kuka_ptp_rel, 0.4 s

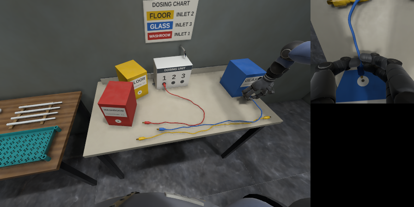R joints 108 66 -125 86 -68 8 18, 751 -671 50, 7 2 -100, -2 100 2, 1, tips 0 -16 159, 15 3 160, -15 13 161. Torso joints 673. Base. Head 0 48. Camera 134 -9 687, 66 1 -75, 1 -100 -1

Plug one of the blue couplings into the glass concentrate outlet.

PTP_REL {A1 -0.54, A2 -2.42, A3 -0.23, A4 -2.18, A5 -1.93, A6 1.37, A7 -0.04}
GRIP(0.0)
